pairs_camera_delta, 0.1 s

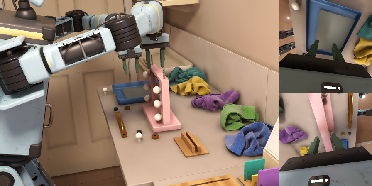R 65 -113 1395, 7 94 33, -98 12 -13, 43. L -39 -105 1688, 8 94 34, 98 -14 16, 45. Base. Camera 586, -6 -94 -33

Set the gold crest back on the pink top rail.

R: position x=-22 y=-37 z=-19 | L: position x=+0 y=+0 z=+0
